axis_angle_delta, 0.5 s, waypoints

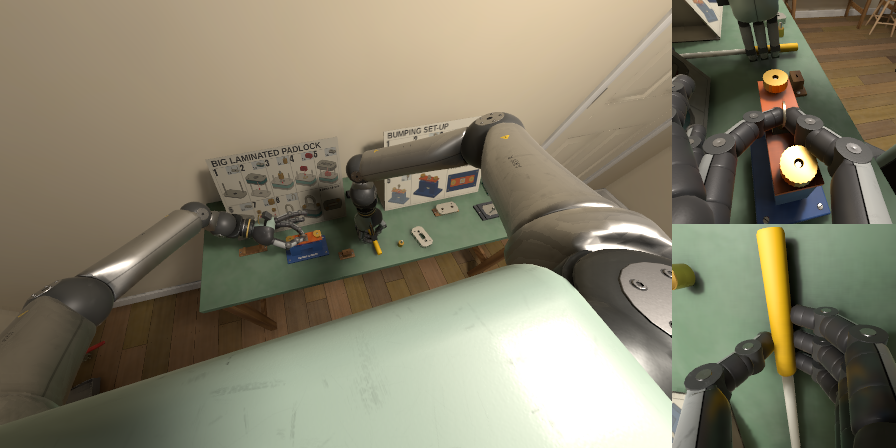R 465 -260 873, -11 -22 -97, 5 97 -22, 12, tips 0 -16 145, 23 14 146, 0 14 147, -23 13 147. L 485 -6 954, -25 -90 -35, -96 27 -3, 0, tips 0 8 144, 23 -78 145, 0 -6 146, -23 -78 146. Base. Head -16 58. Camera 121 -20 1600, 50 -15 -85, -28 -96 0

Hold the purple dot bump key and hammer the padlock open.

right position: 0.1 0.1 -0.2; rotation: -0.75 -0.06 -0.66 2.2; gripper: 0.0; thumb: 0.0 1.8 -0.8; index: 0.0 -0.8 -0.3; middle: 0.0 -1.0 -0.4; ring: 0.0 -1.1 -0.4
left position: 0.2 0.1 0.0; rotation: 0.18 -0.60 0.78 0.2; thumb: 0.0 -2.3 -1.4; index: 0.0 -0.1 0.0; middle: 0.0 2.7 -1.7
base: 0.0 0.0 0.0
head: 0.1 -0.1
